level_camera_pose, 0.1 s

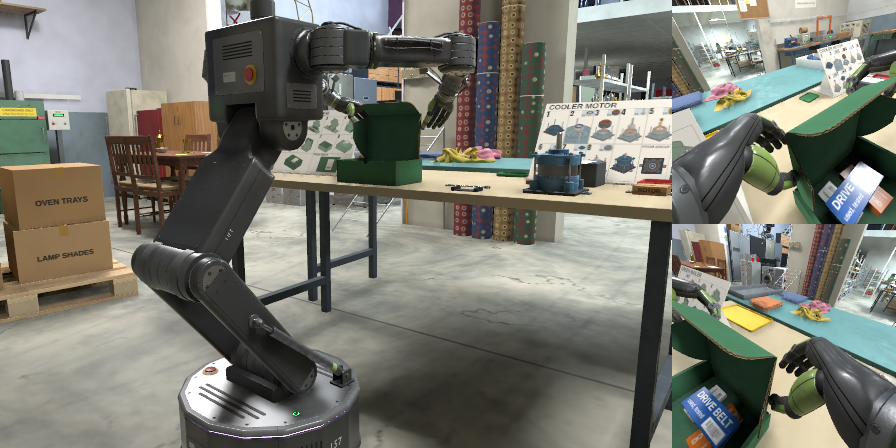R 305 -10 1802, -42 84 33, 35 -19 92, 42, tips 15 18 124, 21 75 125, 4 75 126, -13 76 122, -28 78 109. L 109 -8 1961, 41 84 -35, -84 19 -52, 42, tips 15 -18 124, 21 -75 126, 4 -75 125, -12 -76 122, -28 -78 110. Base. Camera 968, 0 18 98, 100 1 0
R576497701458584533535481592042t500500500i500500500m500500500r500500500l500500500 L527498740541584465416519448042t500500500i500500500m500500500r500500500l500500500 B500500500

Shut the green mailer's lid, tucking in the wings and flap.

R573497700458584535534479592042m500501500 L527498738541584464416521451042t501499500i500500499m499500500
